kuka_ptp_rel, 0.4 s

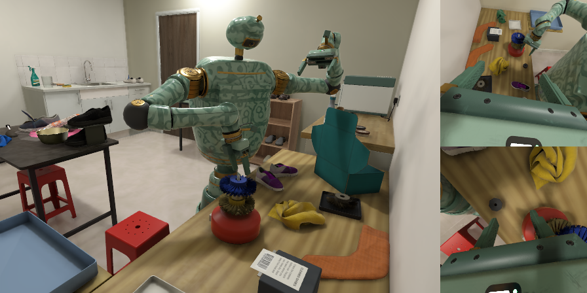R joints 71 57 -82 138 -140 89 -39, 343 -157 156, 12 25 -96, 99 4 14, 64. L joints 71 74 -12 134 -81 93 -32, 313 201 505, 30 -74 -60, -94 -32 -8, 110. Torso joints 343. Base. Camera 1029 -669 527, -81 49 -32, 51 86 3

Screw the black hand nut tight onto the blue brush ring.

R: PTP_REL {A1 1.10, A2 -7.96, A3 -9.27, A4 -3.28, A5 -5.79, A6 4.03, A7 -9.82}
L: PTP_REL {A1 -0.05, A2 0.02, A3 0.01, A4 -0.02, A5 0.01, A6 -0.01, A7 -0.04}
